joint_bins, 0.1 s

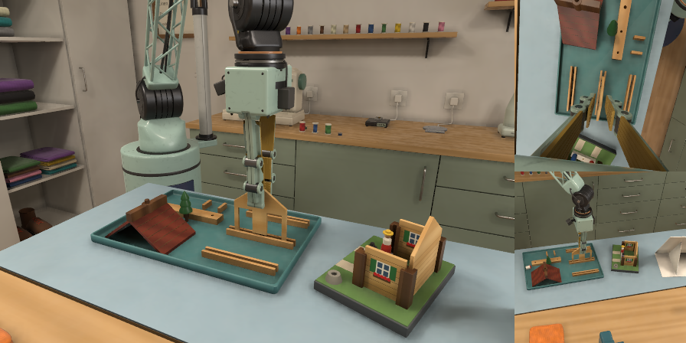R joints 8 30 104 0 45 -36, 756 -109 113, 0 0 -100, -47 88 0, 26. Torso joints 32. Base. Camera 1274 -512 382, -75 57 -32, 61 79 0

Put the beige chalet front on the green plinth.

128 128 128 128 128 128 0 128 128 128 128
